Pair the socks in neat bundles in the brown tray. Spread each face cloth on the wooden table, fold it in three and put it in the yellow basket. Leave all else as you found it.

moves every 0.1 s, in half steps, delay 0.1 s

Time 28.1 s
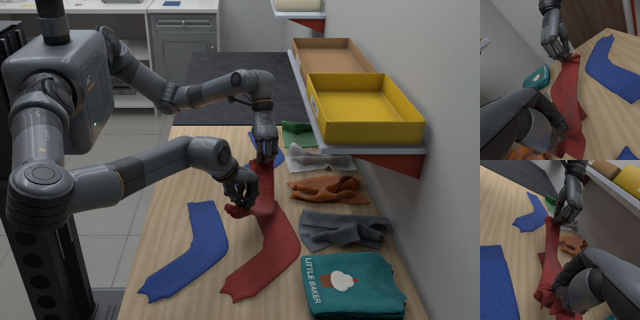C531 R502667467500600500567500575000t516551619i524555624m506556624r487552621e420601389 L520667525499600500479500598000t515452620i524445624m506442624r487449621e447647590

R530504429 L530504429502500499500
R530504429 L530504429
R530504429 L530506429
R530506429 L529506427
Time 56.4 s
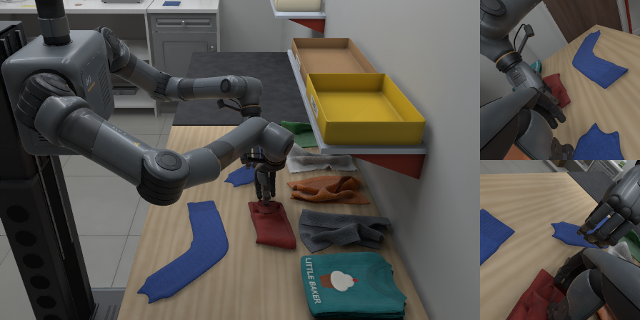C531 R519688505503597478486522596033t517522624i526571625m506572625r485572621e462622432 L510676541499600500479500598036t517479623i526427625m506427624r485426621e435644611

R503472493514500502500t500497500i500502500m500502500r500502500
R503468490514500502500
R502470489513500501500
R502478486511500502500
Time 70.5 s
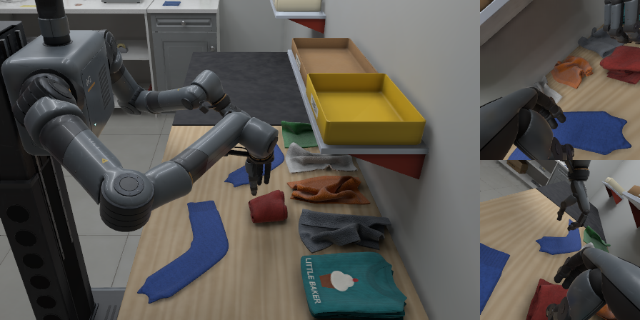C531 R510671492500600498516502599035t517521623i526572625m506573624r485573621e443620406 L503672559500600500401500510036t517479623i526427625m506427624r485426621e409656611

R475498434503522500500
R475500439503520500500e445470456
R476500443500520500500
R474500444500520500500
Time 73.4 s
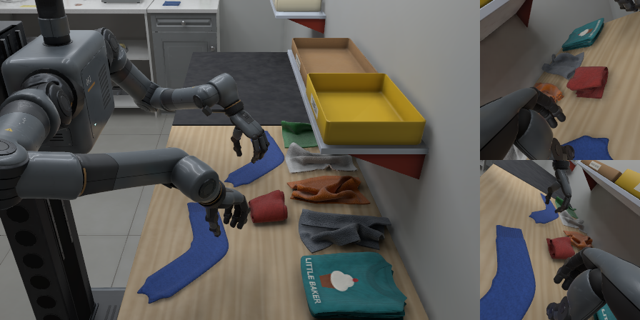C531 R491670452500600500559500581032t517523623i526571625m506571624r485571621e408590387 L509673541499600502416498555039t517481623i526425625m506425624r485425621e424652609

L512500459501528502500
L513500456500526500500t500503501i500498500m500498500r500498500
L513500456500526500500
L511502457501526502500
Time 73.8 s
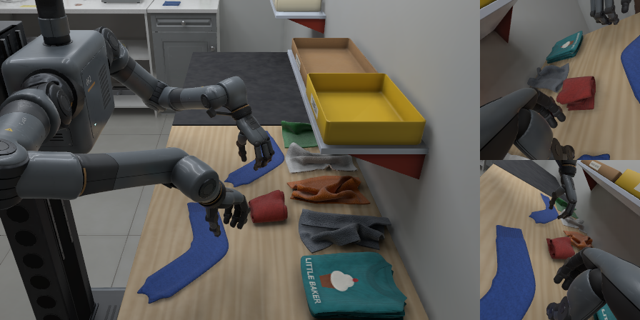C531 R491670452500600500559500581032t517523623i526571625m506571624r485571621e408590387 L512673531498600502431497572042t517482623i526424625m506424624r485424621e434649604

L513502456501526502500
L513502456500526500500
L513500456500524500500
L511502455501524502500
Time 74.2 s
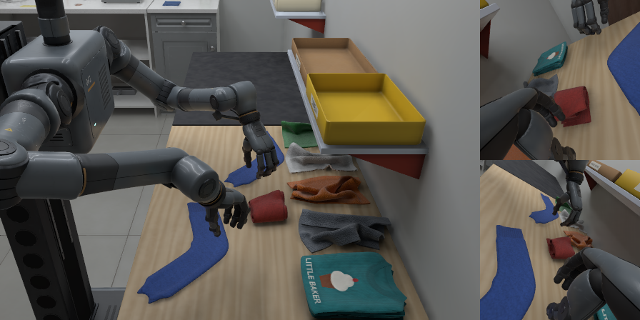C531 R491670452500600500559500581032t517523623i526571625m506571624r485571621e408590387 L515673521498600504447495584044t517484624i526423625m506423624r485423621e443647599

L512504452503526500500
L514504448503526500500
L513506443503526500500
L514508441503528500500t500501500i500498500m500498500r500498500
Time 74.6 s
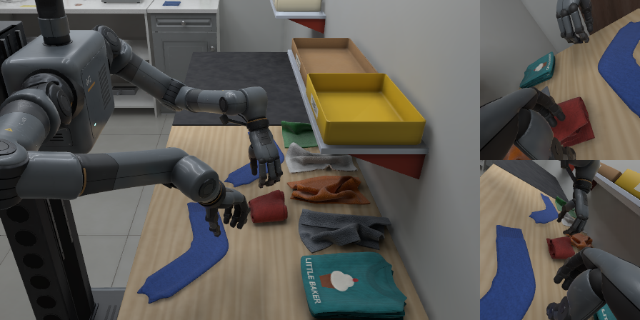C531 R491670452500600500559500581032t517523623i526571625m506571624r485571621e408590387 L518674511497600507464493593044t517484624i526423625m506423624r485423621e451643590

L513510439503528500500
L513510439503526500500
L513512446503524500500
L511514455502520499500
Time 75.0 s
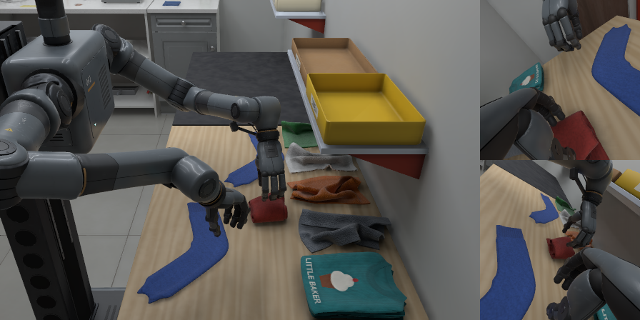C531 R491670452500600500559500581032t517523623i526571625m506571624r485571621e408590387 L520676499498600509481490598047t517485624i526422625m506421625r485421621e457639581

L509516464500516500500
L507516475500512500500
L505518486500508500500
L503520493
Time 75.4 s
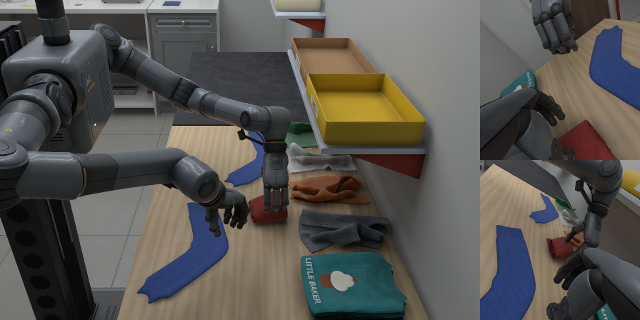C531 R491670452500600500559500581032t517523623i526571625m506571624r485571621e408590387 L523680491499599511494489599047t517485624i526422625m506421625r485421621e461635571

L500524497499502498500
L500526497499504498500
L500530497
L500532497500502500500t500501500i500499500m500499500
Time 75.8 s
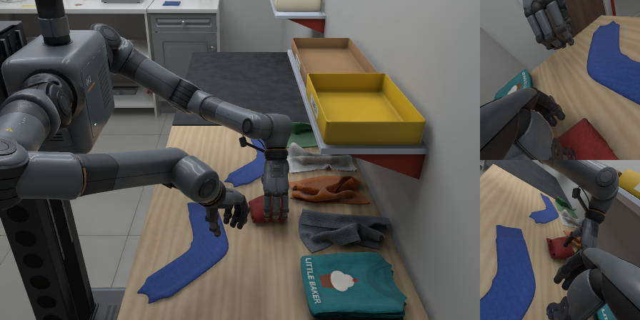C531 R491670452500600500559500581032t517523623i526571625m506571624r485571621e408590387 L523685490500599510497490599047t517485624i526422625m506421625r485421621e460636569

L500528500
L500520500
L498512501t500501499
hold
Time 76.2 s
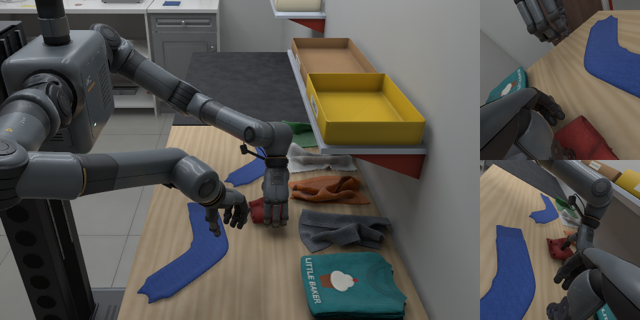C531 R491670452500600500559500581032t517523623i526571625m506571624r485571621e408590387 L523690490500599511498489599049t516486624i526421625m506420625r485421621e460637567

hold
Lt501500500
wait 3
L501506502t502499501
hold
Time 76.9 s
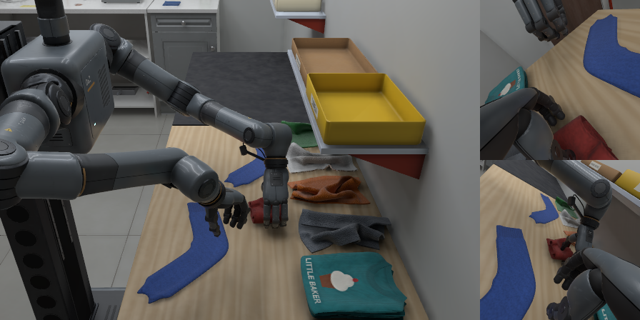C531 R491670452500600500559500581032t517523623i526571625m506571624r485571621e408590387 L523690490500599511498489599050t516486623i526421625m506420625r485421621e460637567

L500506503
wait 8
Lt501498500i500501500m500501500r500501500
L500506503t500495500i500502500r500505500
L499506506t500499500i500501500r500502500
L500504507t500498500i500501500r500504500
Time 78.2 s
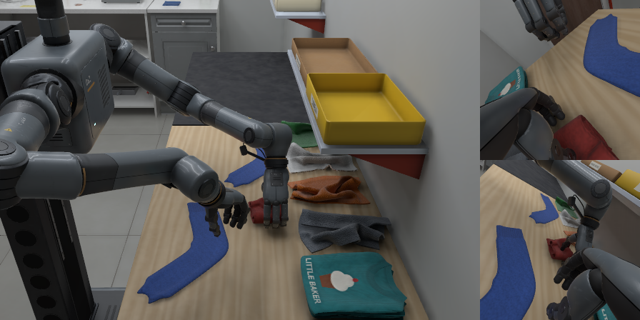C531 R491670452500600500559500581032t517523623i526571625m506571624r485571621e408590387 L523690490500599511498489599047t516485624i526422625m506421625r485423621e460637568

L500504507t501486498i499508499m500504499r500503500
L500506507t500497500i500503500m500503500
L499506506t500496500i500504500m500505500r500503500
L499504506t500502501i500503501m500504501r500503500
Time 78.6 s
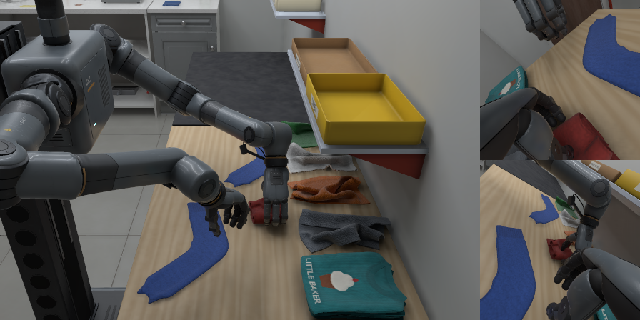C531 R491670452500600500559500581032t517523623i526571625m506571624r485571621e408590387 L523690491500599511498489599038t516480623i526427624m506424624r485426621e460637568

Li500504500m500505500r500503500
L500506507i500504500m500505500r500503500
L500506507t501490498i500506498m500503499r500505500
L500506510t503475494i499513497m500506498
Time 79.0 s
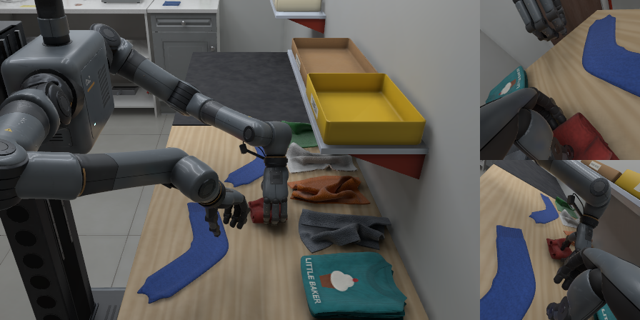C531 R491670452500600500559500581032t517523623i526571625m506571624r485571621e408590387 L523690491500599511498489599033t516480624i526430625m506430625r485430621e459637569

L500504510t505463487i498520494m500510497r500504500
L499504506t505466487i499518494m500510497r500503500
L501506504i499515495m500509498r500505500
L501504504t504477490i499516494m500508498r500505500
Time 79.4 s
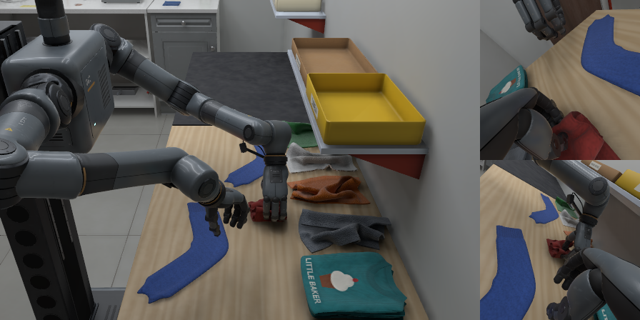C531 R491670452500600500559500581032t517523623i526571625m506571624r485571621e408590387 L523690493500599511498489599006t517461620i525439623m506436623r486435621e459638570

L499504506t504477489i499518494m500509498r500505500
L500506507t504476488i498519493m500510497r500505500
L500506507t504475488i498521493m500511497
L499506508i498521492r500503500
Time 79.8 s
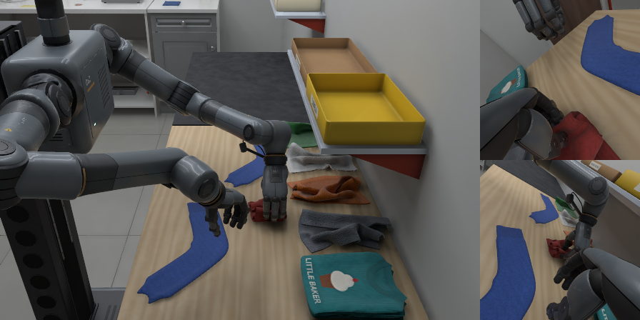C531 R491670452500600500559500581032t517523623i526571625m506571624r485571621e408590387 L523690493500599510498490599005t517460620i525439624m506438623r486440621e459638571

L500506510t504473487i498522491m500511496r500503500
L500506510m500512496r500503500
Lt504472486i498522491r500503500
L500506507i498523491
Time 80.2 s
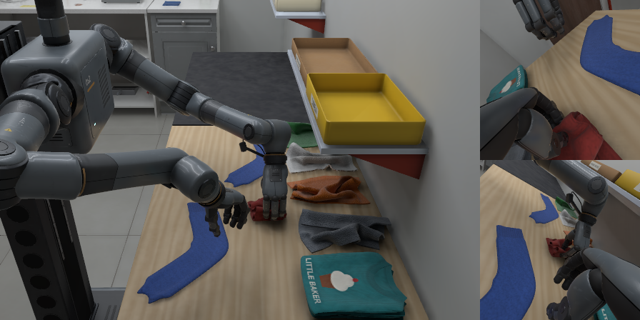C531 R491670452500600500559500581032t517523623i526571625m506571624r485571621e408590387 L523690494500599510498490599005t517460621i525439624m506439624r487444621e459638572

Lt504471485i498523490m500512495r500502500
Li498524490r500502499
Lm500513495r500503499
hold
Lt505470485r500502500
hold
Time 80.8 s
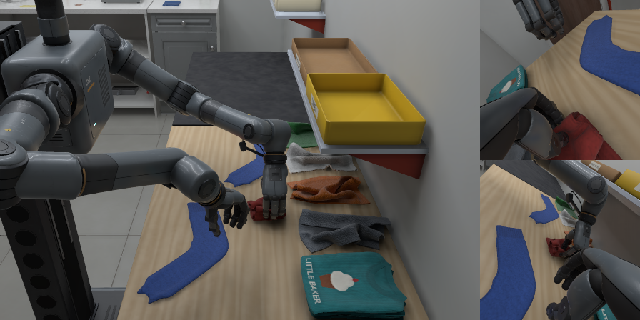C531 R491670452500600500559500581032t517523623i526571625m506571624r485571621e408590387 L523690495500599510498490599004t517461621i525440625m506440625r487446621e459638572

Li498524489
L501500502500500500500t504469484m500513494r500502499
Li498525489
L500502507
L500498510
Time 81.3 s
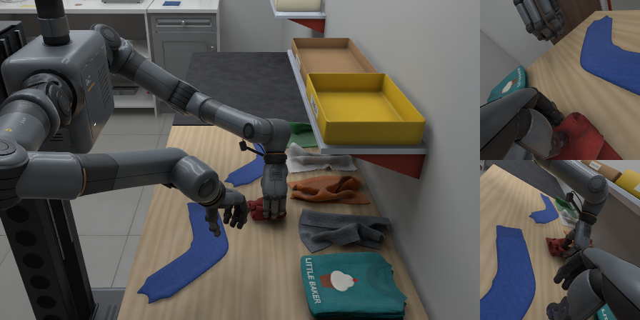C531 R491670452500600500559500581032t517523623i526571625m506571624r485571621e408590387 L523690495500599510498490599004t517461622i525440625m506440625r487447621e459638572

L500490510
L500482510498500501500
L498478511497500502500
L498476511496500501500
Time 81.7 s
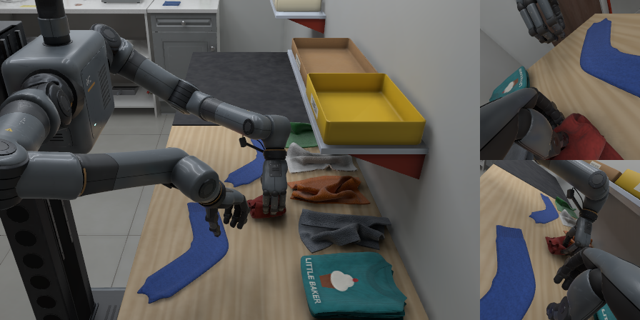C531 R491670452500600500559500581032t517523623i526571625m506571624r485571621e408590387 L523687497499600509498491600004t517461622i525440625m506441625r487447621e459638575

L498474511496500501500
L498474514496498501500
L496472515496498501500
L496470518494496499500
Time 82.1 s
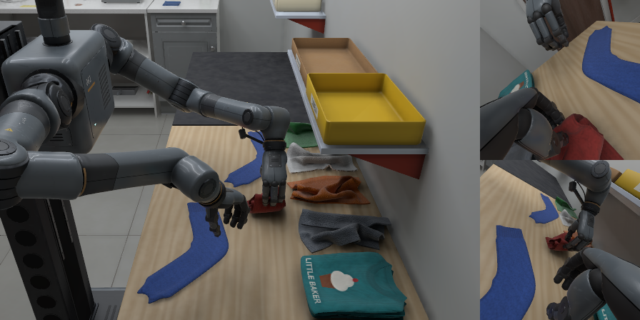C531 R491670452500600500559500581032t517523623i526571625m506571624r485571621e408590387 L522682499499600506497494600004t517461622i525440625m506441625r487447621e458638578

L494468519493494500500r500501500
L495472521493494500500
L496478515496496501500
L499486508
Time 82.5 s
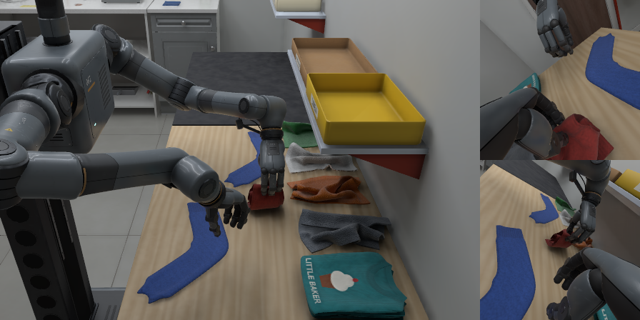C531 R491670452500600500559500581032t517523623i526571625m506571624r485571621e408590387 L521675503500600501493499600004t517461622i525440625m506441625r487448621e456639584

hold
hold
hold
hold
L498498501
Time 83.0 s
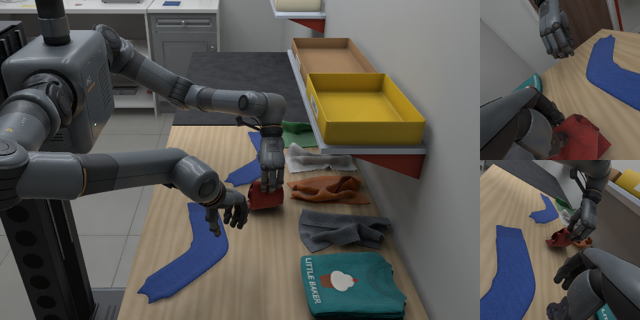C531 R491670452500600500559500581032t517523623i526571625m506571624r485571621e408590387 L521674503499600501493499600004t517461622i525440625m506441625r487448621e456639584

hold
hold
hold
hold
L500500500
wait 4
L496486508499496498500
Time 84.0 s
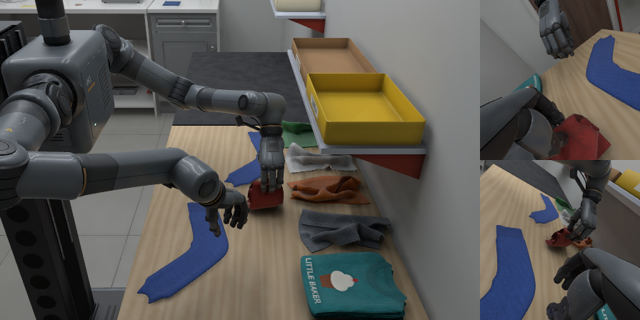C531 R491670452500600500559500581032t517523623i526571625m506571624r485571621e408590387 L521674504499600501493499600004t517461622i525440625m506441625r487448621e456639584

L492472516499490498500
L488456528500484500500
L486444535500482500500
L484436539500480500500
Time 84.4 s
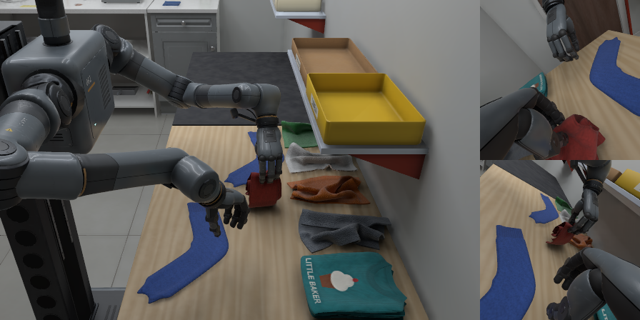C531 R491670452500600500559500581032t517523623i526571625m506571624r485571621e408590387 L519667508500600501484499599004t516461622i525441625m506441625r487448621e454640588

L484436539498478501500
L487436539498478501500
L489438540500478500500t506468484
L489438540500478500500
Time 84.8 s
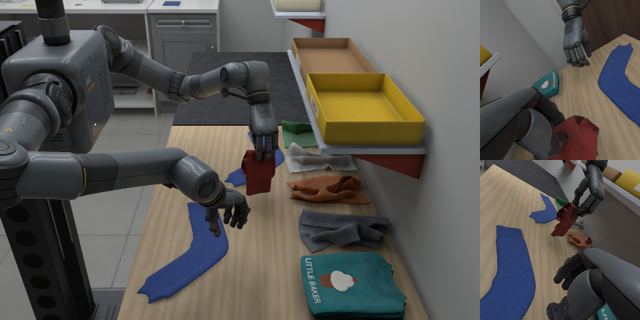C531 R491670452500600500559500581032t517523623i526571625m506571624r485571621e408590387 L516652517500600500466500594004t516461622i525441625m506440625r487448621e451639598

L491438539497480500500r500501500
L491438541497480500500t506468483i498525489m500514494
L492438543497478500500r500502500
L492436543497478500500
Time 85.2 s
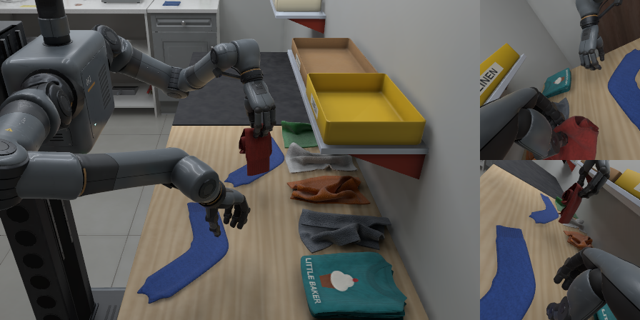C531 R491670452500600500559500581032t517523623i526571625m506571624r485571621e408590387 L514638526501600498452503588004t515460622i525441625m506440626r487448622e449636604

L491438541499478498500
L492438543499478498500
L493438542497478500500t507467483
L493436542496478498500i498525489m500515493
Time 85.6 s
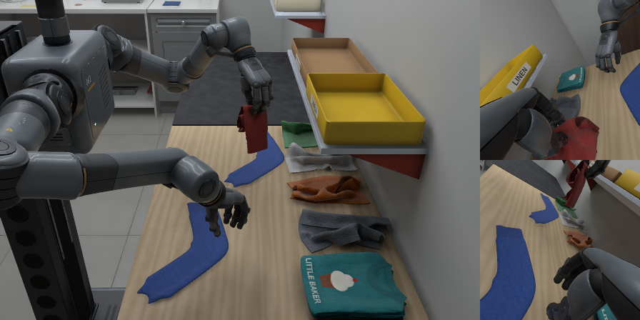C531 R491670452500600500559500581032t517523623i526571625m506571624r485571621e408590387 L512625535503600496438505578003t515460622i525441625m506440626r487448622e448633609

L495438541498478497500r500502499
L497438540498478497500
L498438538496478498500i498525488
L500436537498478497500
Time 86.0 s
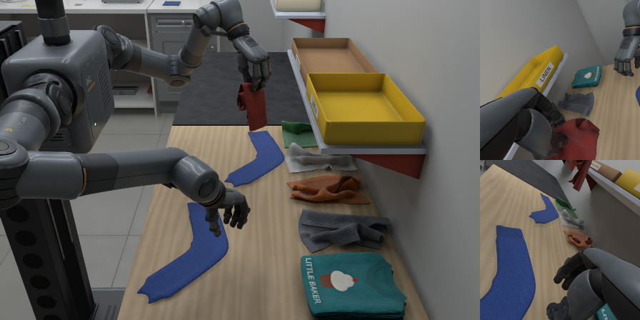C531 R491670452500600500559500581032t517523623i526571625m506571624r485571621e408590387 L511613543506600494427508568003t514461622i524442626m506440626r487448622e448630611

L503434538496476495500i498525488
L505430538496474495500
L508428539496474495500e506448525
L511426539497474492500e503442528
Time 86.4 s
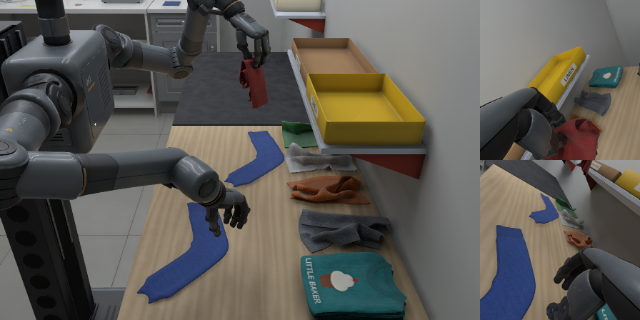C531 R491670452500600500559500581032t517523623i526571625m506571624r485571621e408590387 L512597552511599493415513552003t514461622i524442625m506440626r487448622e451620615

L511428536497476492500e506448518
L515430534497476492500e501442522
L517438534497476492500e496442522
L521444532497476492500
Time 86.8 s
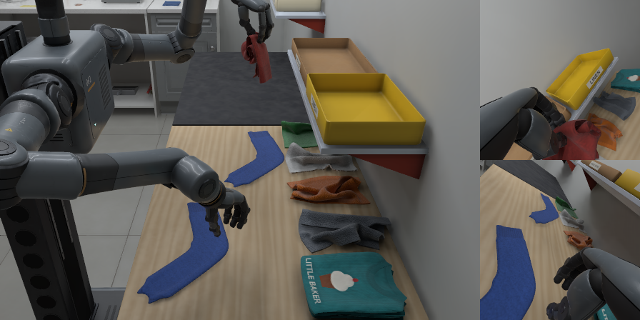C531 R491670452500600500559500581032t517523623i526571625m506571624r485571621e408590387 L516582559518598493408519535003t513461622i524442625m506440626r487448622e451608620

L520452528497478492500
L523462525499480491500
L531472522499480491500
L543480518500482493500
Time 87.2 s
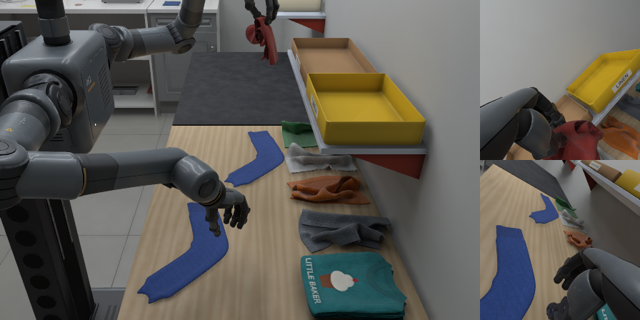C531 R491670452500600500559500581032t517523623i526571625m506571624r485571621e408590387 L520574564524597494406524522003t513461622i524443625m506440626r487448622e452603620

L556484516500484493500
L571488515500486493500
L578492512500486493500
L569496509498488494500
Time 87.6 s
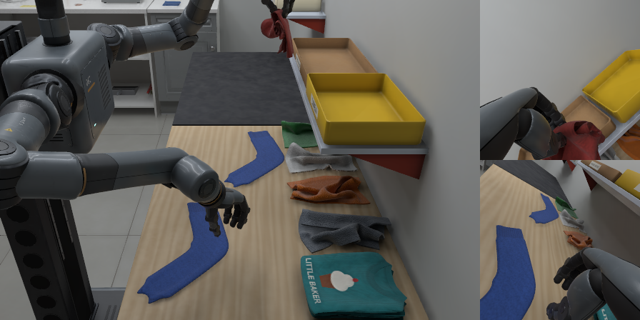C531 R491670452500600500559500581032t517523623i526571625m506571624r485571621e408590387 L535570569529596497405529509003t513460622i524443625m506440626r487448622e456599616

L551498505499492496500
L527498503
hold
hold
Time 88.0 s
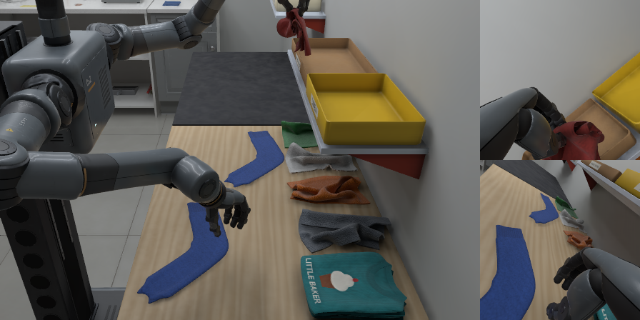C531 R491670452500600500559500581032t517523623i526571625m506571624r485571621e408590387 L543570569530595498405530506003t512460622i524443625m506440626r487448622e458597614

hold
hold
hold
hold
hold
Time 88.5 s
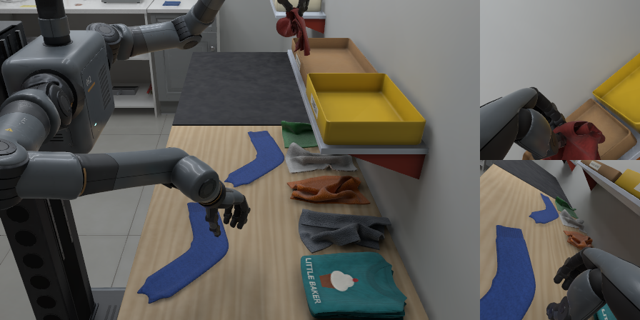C531 R491670452500600500559500581032t517523623i526571625m506571624r485571621e408590387 L542570569531595498405531506003t512460622i524443625m506440626r487448622e458597614

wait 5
L502500499
L512502499500498500500
L526504498
L543508498500496503500
L554514496501494504500
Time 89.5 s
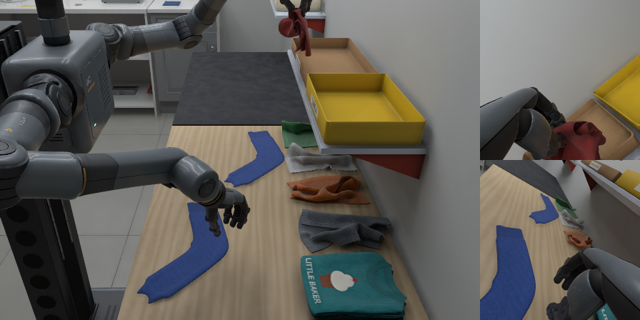C531 R491670452500600500559500581032t517523623i526571625m506571624r485571621e408590387 L545570569531595498405531505003t512460622i524443625m506440626r487448622e459597613

L555518497501494504500
L549518496501496504500
L542520499
L537522500500498503500
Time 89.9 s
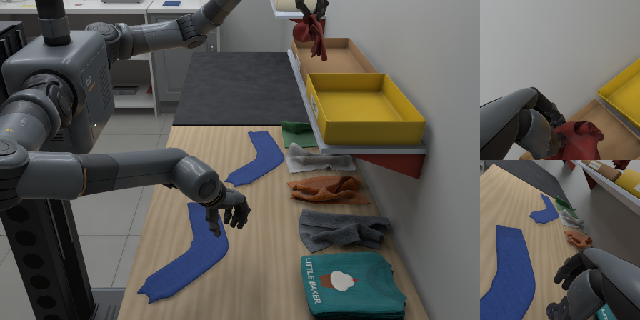C531 R491670452500600500559500581032t517523623i526571625m506571624r485571621e408590387 L557574569526597499403526502003t512461622i524443625m506440626r487448622e464594605

L530526500499498506500
L524530500499500506500
L520536498502500506500
L519538499502500506500
